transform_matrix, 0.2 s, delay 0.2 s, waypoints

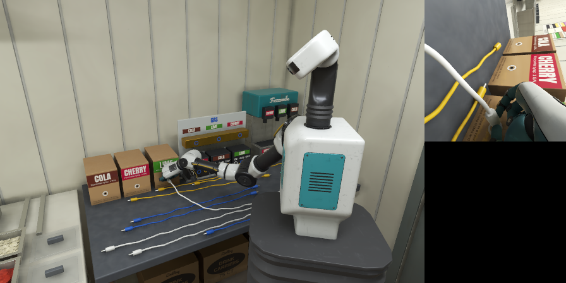R 625 -497 49, 39 -53 -75, 80 59 -1, 2, tips 14 36 106, 19 60 108, 6 45 63, -10 43 55, -22 42 50. Base. Camera 134 723 753, 19 -92 -35, -98 -20 0
matrix: -0.451 0.805 0.386 0.625 0.605 0.593 -0.531 -0.497 -0.657 -0.006 -0.754 0.049; gripper: 0.002; thumb: 0.014 0.036 0.106; index: 0.019 0.060 0.108; middle: 0.006 0.045 0.063; ring: -0.010 0.043 0.055; little: -0.022 0.042 0.050
base: 0.000 0.000 0.000

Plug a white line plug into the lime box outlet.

matrix: -0.450 0.809 0.379 0.626 0.612 0.588 -0.529 -0.498 -0.651 -0.006 -0.759 0.049; gripper: 0.000; thumb: 0.016 0.047 0.099; index: 0.020 0.050 0.102; middle: 0.006 0.045 0.064; ring: -0.011 0.043 0.056; little: -0.022 0.042 0.051
base: 0.000 0.000 0.001
